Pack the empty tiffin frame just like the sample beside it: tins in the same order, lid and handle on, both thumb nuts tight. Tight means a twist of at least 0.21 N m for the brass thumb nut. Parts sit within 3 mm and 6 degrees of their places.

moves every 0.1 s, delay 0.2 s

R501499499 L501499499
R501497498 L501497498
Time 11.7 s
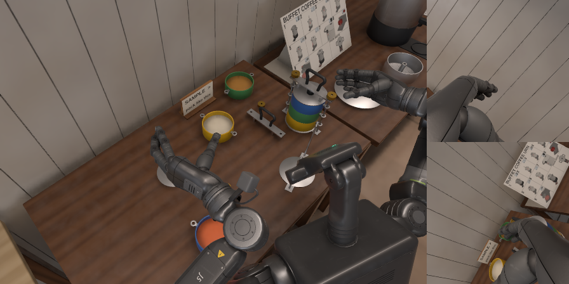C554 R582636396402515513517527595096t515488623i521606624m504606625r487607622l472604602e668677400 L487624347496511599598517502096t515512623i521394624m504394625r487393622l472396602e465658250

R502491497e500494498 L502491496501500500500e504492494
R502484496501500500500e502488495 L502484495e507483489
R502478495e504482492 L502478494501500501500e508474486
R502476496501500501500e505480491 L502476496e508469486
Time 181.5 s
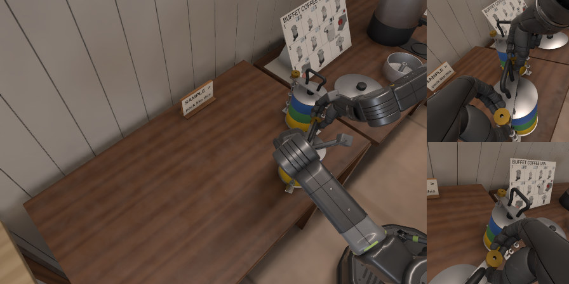C554 R574673397466594502504499600027t515525624i524568626m506566626r490543556l478542551e661626406 L558672365534594506516500401027t515475624i524433626m506434625r490458556l478458551e589643278

R502498504499461500500t500496500m500506500r500498506l501498505 L503499498499461500500t500504500i500494499r500501506l500501504
R501498504499457500500r500499504l501499504 L503499498499457500500i500498500l500501503
R501499503499457500500r500499507l501499506 L504499499500457500500m501499500r500500503l500500506e505488479
R499499503499457501500r500499505 L504499499500457500500r500500502e502494492
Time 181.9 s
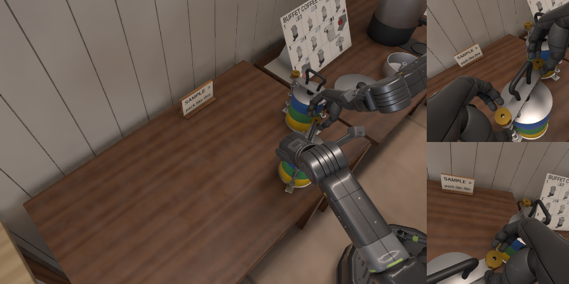C554 R575673397470594485455500589038t515521624i524574626m506574626r490541560l478540555e669629423 L558672365527594521563499422039t515480624i523426625m506427626r490459561l478460554e591641265

R499499503499455501500l501499504 L504500499500456500500r500500502e499500503
R498499502499455500500l500500502 L504499499500455500500r500500502
R498499502499457500500r500500501l500500501 L504499500500457500500r500500502
R499498501499460500500 L503498501500460500500r500500502
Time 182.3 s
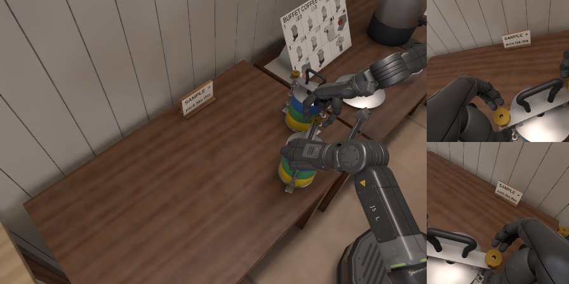C554 R575673398486594470411501545039t515520624i524574626m506574626r490540565l479539559e677634433 L558673365509594533596499474039t515480624i523426626m507427626r490459564l478461559e591639265

R499499501499461500500 L504499500500459500500e494494537
R498498500499460501500 L504499500499459499500e495491542
R499499499500463501500e475501468 L504499501499463499500e497492542
R500500499500469501500 L504500501499469499500e499496538
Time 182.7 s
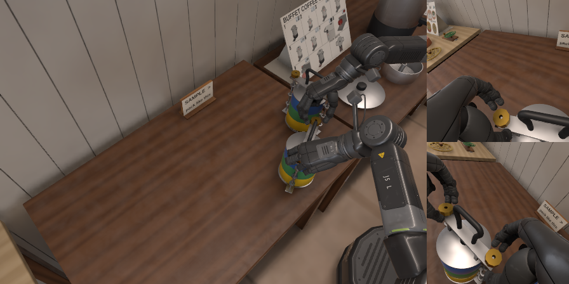C554 R574672398505594466400502490039t515520624i524574626m506574626r490540566l478539559e672640428 L559672365490594534595499530039t515480624i523426626m507427626r490459566l478461559e589637278

R501498499500478501500 L503499500499478500500
L503500500499489500500
hold
hold
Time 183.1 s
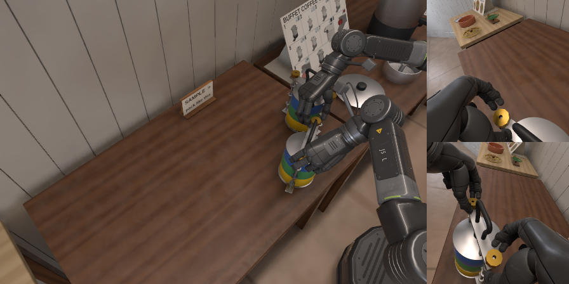C554 R574673398515594468409501459039t515520624i524574626m506574626r490540566l478539559e664638416 L559673365480594528581499559039t515480624i523426626m507427626r490459566l478461559e589636288

hold
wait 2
Rt500505500i499494500m501494500 Lt500495500i500506500m500506500
Re500495500
Rt500505500i500494500m500494500 Li500506500m500506500
